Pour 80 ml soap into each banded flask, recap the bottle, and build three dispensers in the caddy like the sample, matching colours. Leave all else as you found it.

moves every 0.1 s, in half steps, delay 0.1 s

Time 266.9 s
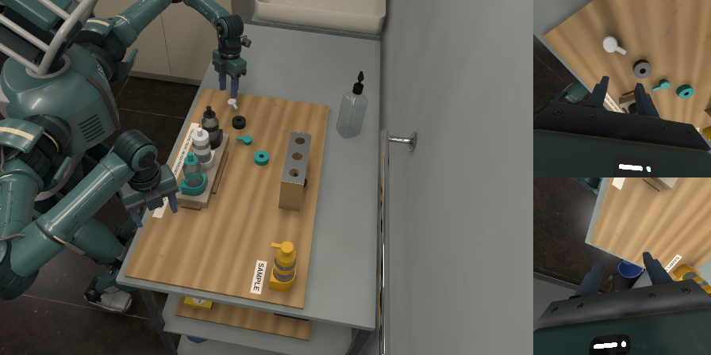C550 R447700385500600500586499550070e395671336 L478725521496599487576495435045e432669585

L507520531513434502500
L509520531512436500500
L507520531512436500500
L507520529512436500500
L506516523508448499500
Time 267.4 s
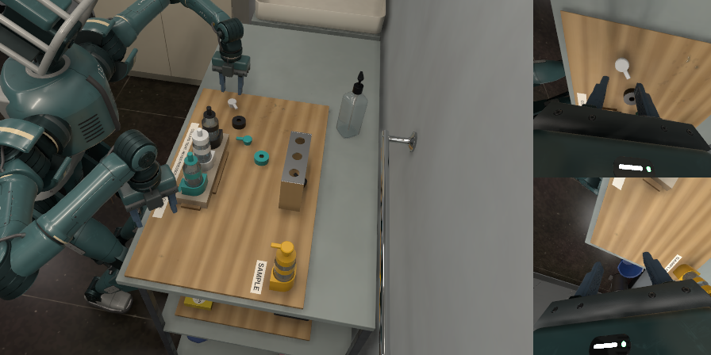C550 R447700385500600500586499550070e395671336 L480731529500600497599500489045e431671586

L503512518506464499500e498498500
L502506510504482499500e498494500
hold
hold
hold
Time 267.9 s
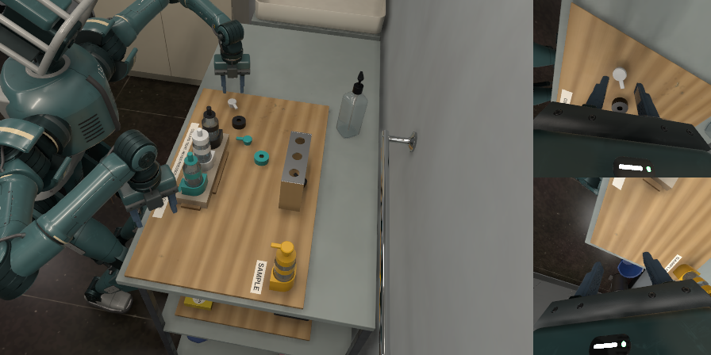C550 R447700385500600500586499550070e395671336 L481732532500600500600500507045e430671586

hold
hold
hold
hold
hold
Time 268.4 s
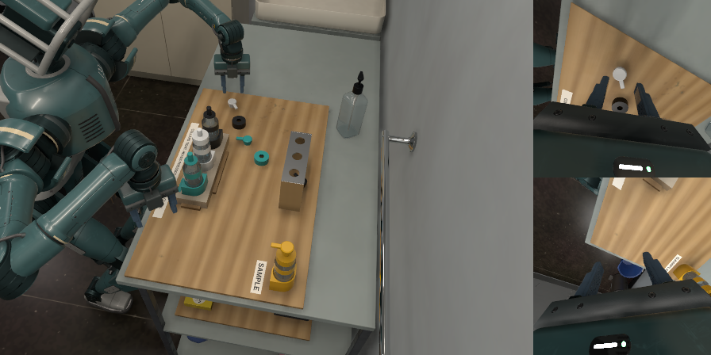C550 R447700385500600500586499550070e395671336 L481732532500600500600500506045e430671586

hold
hold
hold
hold
hold
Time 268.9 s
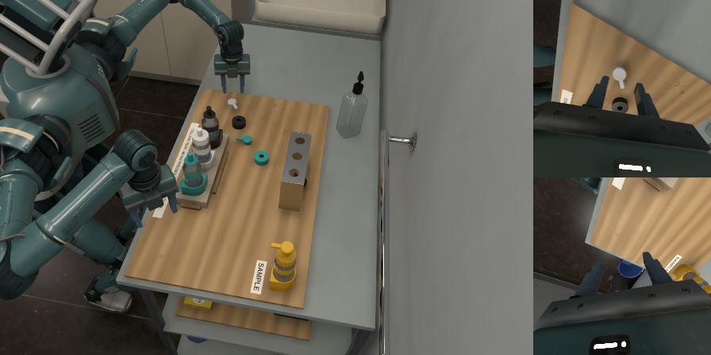C550 R447700385500600500586499550070e395671336 L481732532500600500600500506045e430671586

hold
L498512500500498500500
L498526498500494500500
L496544499500492502500
L496554499500492502500
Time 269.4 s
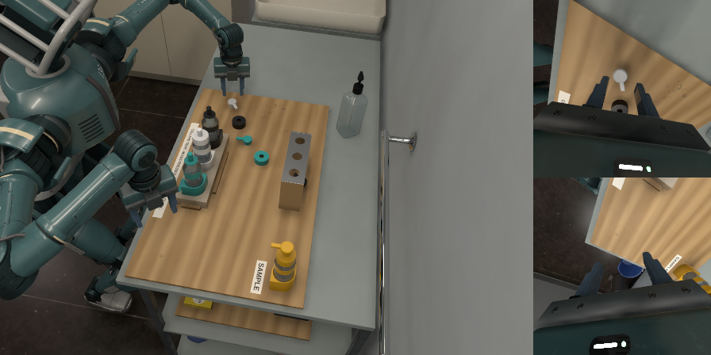C550 R447700385500600500586499550070e395671336 L480737531500600500600500510045e431672586

L496550499
L498538498
L500524500
L502516500500500498460
L500508500500500498460
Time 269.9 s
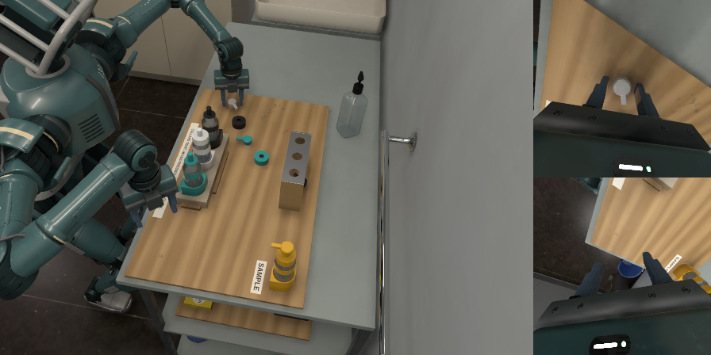C550 R447700385500600500586499550070e395671336 L480747531500600500599500512039e432675586

L500502500500500500460
hold
L500498500
L500486500
L500470500
